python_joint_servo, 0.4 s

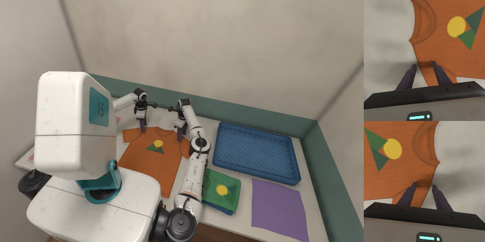R joints 89 4 -88 34 -92 91 -46, 631 -115 27, 0 0 -100, 97 -26 0, 55. L joints 91 9 -92 37 -88 89 -47, 632 143 26, 0 0 -100, -97 -25 0, 55. Torso joints 241. Base. Camera -122 -249 887, 71 13 -69, 25 -97 7
right.servo_j([1.562, 0.072, -1.540, 0.585, -1.601, 1.584, -0.799])
right.gripper.move(0.055)
left.servo_j([1.583, 0.150, -1.613, 0.645, -1.529, 1.559, -0.820])
left.gripper.move(0.055)
torso.move(0.241)
base.move(0.000, 0.000, 0.000)

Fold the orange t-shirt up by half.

right.servo_j([1.541, 0.079, -1.546, 0.597, -1.606, 1.562, -0.792])
left.servo_j([1.563, 0.149, -1.617, 0.646, -1.535, 1.538, -0.818])
